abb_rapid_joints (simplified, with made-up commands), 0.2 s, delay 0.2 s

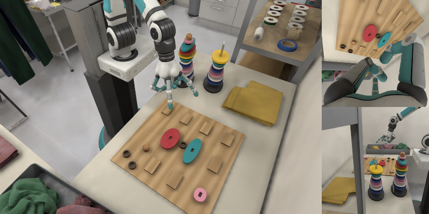R joints 18 -11 135 -2 39 8, 439 -132 275, 26 -11 -96, 87 -39 29, 140, tips 0 28 100, 26 -8 108, 60 83 140, -60 83 140, -26 -8 108. Torso joints 690. Base. Camera 719 -626 842, -37 54 -76, 83 56 0
MoveAbsJ [18.3,-10.5,134.8,-2.3,39.3,7.5], v10, fine, tool0;
g_MoveTo 139.6;
Set_thumb [0.0,28.4,99.6];
Set_index [25.9,-8.1,108.2];
Set_middle [60.2,82.9,139.9];
Set_ring [-60.4,82.9,139.9];
Set_little [-25.9,-8.5,108.2];
Set_torso [690.2];
Set_base [0.0,0.0,0.0];

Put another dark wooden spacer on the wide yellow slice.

MoveAbsJ [34.0,-6.3,136.2,10.5,32.8,-25.6], v400, fine, tool0;
g_MoveTo 139.5;
Set_thumb [0.0,27.6,100.2];
Set_index [25.4,-8.0,109.0];
Set_middle [60.8,83.7,139.2];
Set_ring [-61.0,83.6,139.3];
Set_little [-25.2,-8.0,108.7];
Set_base [0.1,-0.1,0.0];
